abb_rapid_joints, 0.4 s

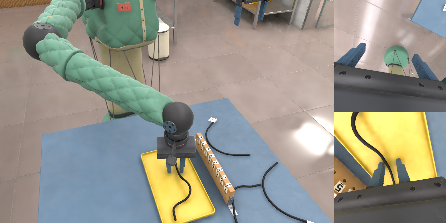R joints 93 28 -105 64 -82 79 -120, 999 -209 19, 0 0 -100, -41 -91 0, 27. L joints 114 58 -96 114 -73 98 -124, 679 294 301, 0 0 -100, 0 -100 0, 110. Torso joints 611. Camera 1470 -482 692, -69 36 -63, 46 89 0
T_ROB_R: MoveAbsJ [93.1,27.7,-105.1,64.0,-81.6,78.6,-120.4], vmax, fine, tool0;
T_ROB_R: g_MoveTo 27.5;
T_ROB_L: MoveAbsJ [114.1,58.1,-96.2,113.7,-73.0,97.8,-123.8], vmax, fine, tool0;
T_ROB_L: g_MoveTo 110.0;
Set_torso [610.9];

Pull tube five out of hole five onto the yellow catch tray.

T_ROB_R: MoveAbsJ [93.4,27.8,-105.1,64.0,-81.5,78.9,-120.5], vmax, fine, tool0;
T_ROB_R: g_MoveTo 34.7;
